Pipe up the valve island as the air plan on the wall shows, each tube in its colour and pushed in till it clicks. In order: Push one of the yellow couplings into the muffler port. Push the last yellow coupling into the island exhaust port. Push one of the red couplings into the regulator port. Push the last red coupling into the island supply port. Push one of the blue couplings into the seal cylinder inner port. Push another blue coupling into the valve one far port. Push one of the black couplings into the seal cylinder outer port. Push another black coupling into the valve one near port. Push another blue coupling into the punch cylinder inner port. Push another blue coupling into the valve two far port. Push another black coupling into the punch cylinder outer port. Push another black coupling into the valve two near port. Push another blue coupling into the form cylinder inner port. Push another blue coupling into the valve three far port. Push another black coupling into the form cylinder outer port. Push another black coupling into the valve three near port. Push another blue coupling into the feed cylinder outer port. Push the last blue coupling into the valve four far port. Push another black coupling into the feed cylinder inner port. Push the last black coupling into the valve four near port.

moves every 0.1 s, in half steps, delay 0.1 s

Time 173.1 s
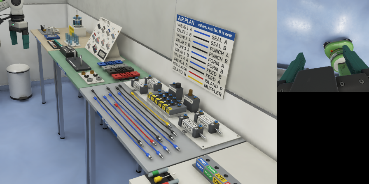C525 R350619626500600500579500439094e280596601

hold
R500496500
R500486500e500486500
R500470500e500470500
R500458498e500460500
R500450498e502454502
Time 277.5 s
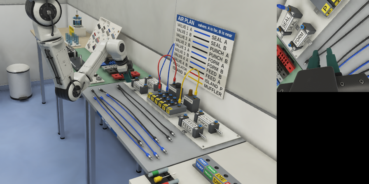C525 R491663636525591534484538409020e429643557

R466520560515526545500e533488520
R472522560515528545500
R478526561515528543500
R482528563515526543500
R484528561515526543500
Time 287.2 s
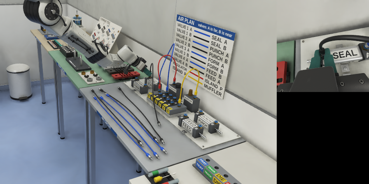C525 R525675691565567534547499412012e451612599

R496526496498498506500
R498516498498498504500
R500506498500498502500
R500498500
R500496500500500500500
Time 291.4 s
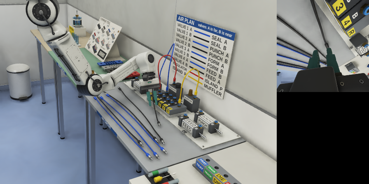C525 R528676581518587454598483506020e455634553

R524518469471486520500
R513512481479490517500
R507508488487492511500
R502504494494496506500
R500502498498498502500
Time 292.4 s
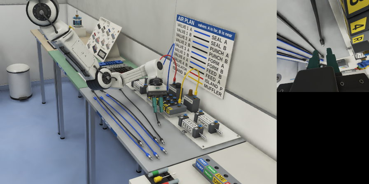C525 R532680574511580440599499517020e461630555

R506524470
R506528470
R504530474
R501526484
R501524490
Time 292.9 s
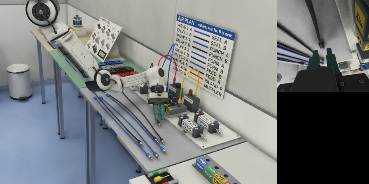C525 R534687567510579440599500516020e460631553

R500518494
R500514498
hold
hold
hold
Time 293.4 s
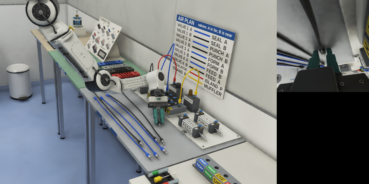C525 R534690566510579440599500516020e460631553

R500500500500500500480
hold
hold
hold
hold
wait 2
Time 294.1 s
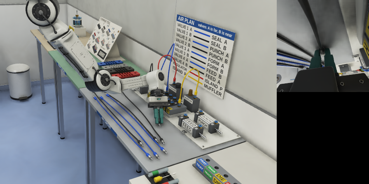C525 R534690566510579440599500516012e460631553

hold
R500476502502502498500
R500454504508504494500
R495440510519510487500
R491438515529516480500
R491440521535518478500
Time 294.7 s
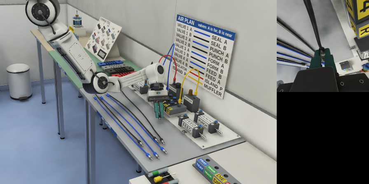C525 R533679569514585450599489509012e456634550

R490448525537518478500
R488458531539520476500
R488462533539520476500
R488466537539520478500
R488470539539520480500
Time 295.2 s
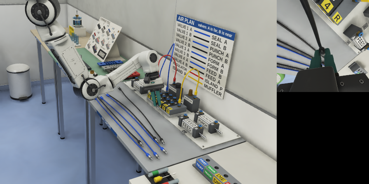C525 R530668577527594479594470483012e446639548

R485476543541520480500
R485478545541520480500
R485482547541520480500
R485484549541522482500
R483488553541522482500
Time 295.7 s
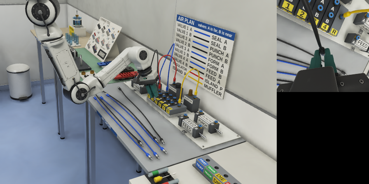C525 R526662589542590508582466454012e435643547

R483492555541522482500
R485496557541524484500
R488498561541524486500
R492502566541524488500
R498506568541524488500
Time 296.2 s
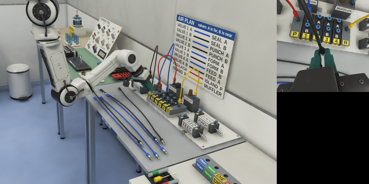C525 R523661603556578527566477429012e424646547

R517510577541524488500
R537512582539524490500
R554516571530518494500
R559520556520512495500
R550522535e549488511
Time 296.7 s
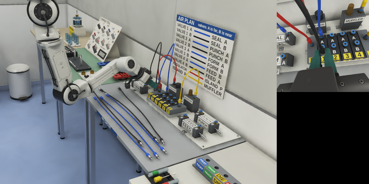C525 R532665624569562538549499413012e429645550

R535522520504502500500e538490504
R520514507
R508506502
hold
hold
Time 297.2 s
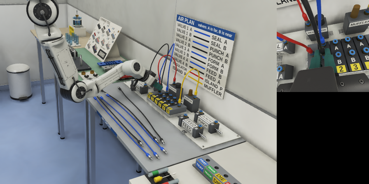C525 R537669627569562538548501412012e434643550

hold
hold
hold
hold
hold
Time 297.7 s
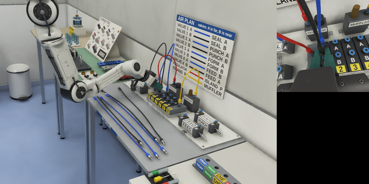C525 R537669627569562538548501412012e434643550

R498504498500502498500
R498508498
R498512500
R500510498
R500508498
R498508498
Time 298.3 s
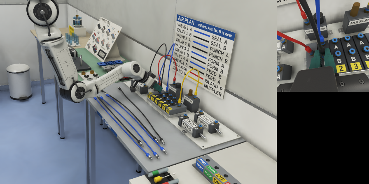C525 R537671626570561537547500412012e433643550

R498510500
R498508500
R500506500
R500506500
hold
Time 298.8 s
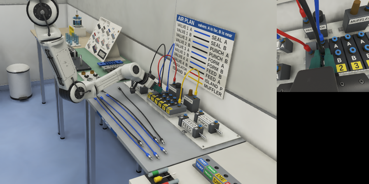C525 R537672626570561538547500412012e432644550

hold
R498510498498500504500
R496518498
R496522498
R494524498498500506500
R494528498
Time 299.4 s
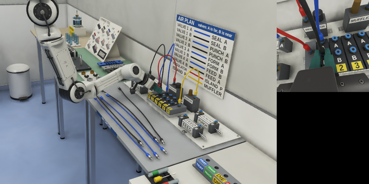C525 R537673626570560538547500412012e432644550

R494532496496500508500
R494532496
R492532496496500508500
R492536496
R492538496
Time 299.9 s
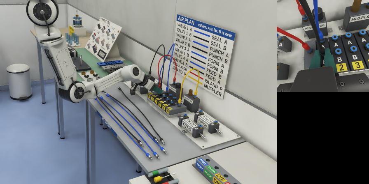C525 R537674626570560538548500412012e432644550

hold
hold
R494526498496500508500
R496514498496500506500
R498506500498500504500
R500498500
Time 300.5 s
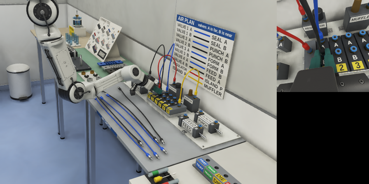C525 R537674626570560538548500412012e432644550

R500496500500500502500
hold
hold
hold
hold
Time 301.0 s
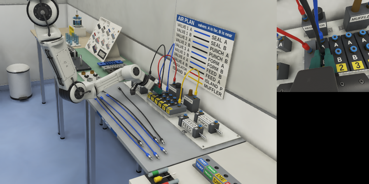C525 R537674626569561538548501412012e432644550

R500496500500500498510
R500498500500500498508
hold
hold
hold
hold
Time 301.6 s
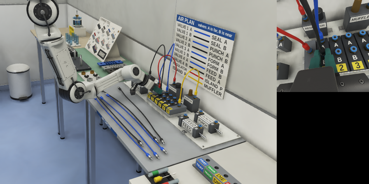C525 R537674627570560538548500412020e432644550

hold
hold
hold
R483488491
R463472478498498502500
R446458461490494501500
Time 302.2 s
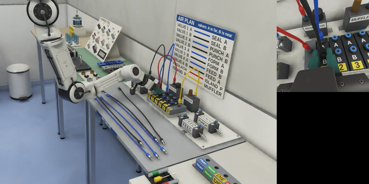C525 R534672625570561538548500412020e428645549

R437452444482488499500
R440456424472482500500
R455466407462476502500
R474478398458474503500
R486488397456474503500
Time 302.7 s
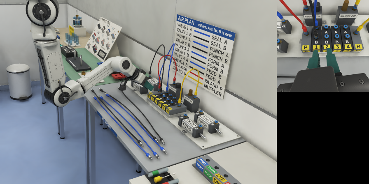C525 R521662607564569533561481423020e415647545

R496494398456474505500
R502500398455474507500
R506504398455474507500
R508508400455476509500
R510510402455476509500
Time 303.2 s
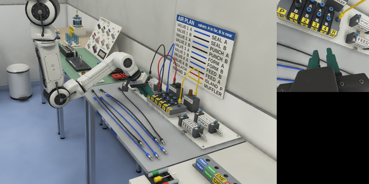C525 R520661580554583517578460452020e417647544

R512512407455476511500
R510516408457476511500
R511518411457478511500
R511522413455478513500
R511522417455478513500
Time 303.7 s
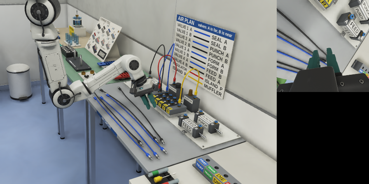C525 R523665555544590493589456488020e423646543

R511522421457476513500
R511524423457478515500
R512526427457478515500
R514526431457478515500
R512526435459478516500
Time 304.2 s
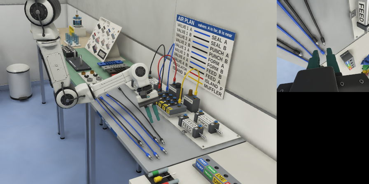C525 R526671537536588468593469519020e427645542

R512526441459478516500
R511524453463480516500
R510520467469484514500
R507512478477488511500
R505508488484492507500
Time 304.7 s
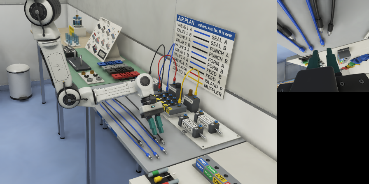C525 R529678522532577444589495544020e430645541

hold
R502502500498498500500
hold
hold
hold
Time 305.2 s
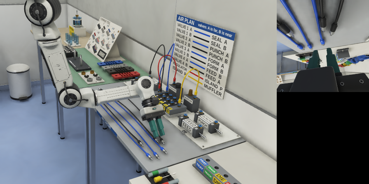C525 R530679521532574441588499547020e430645541

R502504492
R507510482
R514516473
R518522469
R516528471498502500500
R513528477e513498489
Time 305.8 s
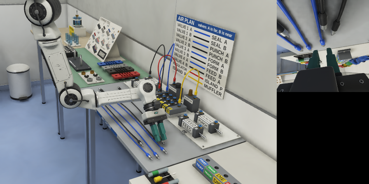C525 R533683515532574441588500547020e433644540

R509526485500500500500
R505524488
R502518496
R502514498
hold
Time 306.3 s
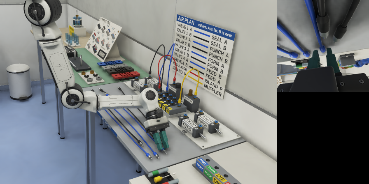C525 R535690512531574441588500547020e434644539

R500502500
hold
R498500500500500500480
hold
hold
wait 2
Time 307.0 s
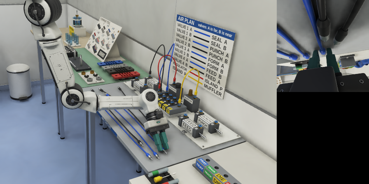C525 R535690512531574441588500547013e434644539

hold
hold
hold
hold
hold
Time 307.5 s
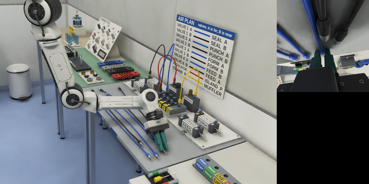C525 R535690512531574441588500547012e434644539

R500496500
R500476502504502500500
R502454506510508499500
R505436512520516493500
R507430520531524490500
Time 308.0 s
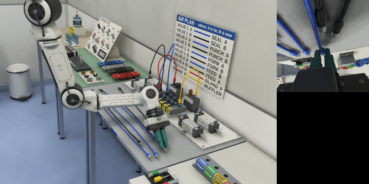C525 R535684513530577444590496543012e435644539

R506434526539528488500
R508444531541530488500
R510454535543530489500
R510462537543530489500
R512466539541530488500
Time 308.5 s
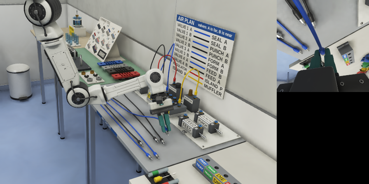C525 R537669521527590466596476513012e442641539

R511472543541530488500
R511476543543532489500
R511480545543532487500
R513484547543530487500
R513488547543530489500
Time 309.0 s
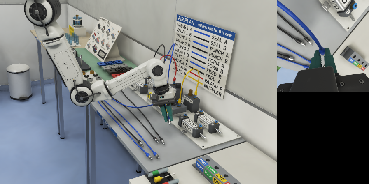C525 R540663532532594494591467474012e444641540

R513492549541530488500
R515494551541530486500
R521498553541530486500
R527500556543530487500
R534504562543530487500
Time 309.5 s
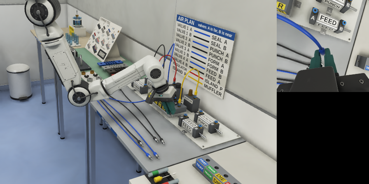C525 R545661546545588518575474439012e441642541

R546504567541530486500
R568506576539528488500
R589508580537526490500
R601510578529522490500e557476515
R604510572521516491500
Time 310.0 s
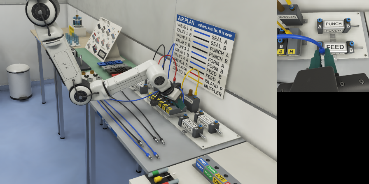C525 R563663565560573533554494416012e447639545

R597512560514510495500
R581516551510506497500
R560518536504504496500
R541518522500502498500
R521512509
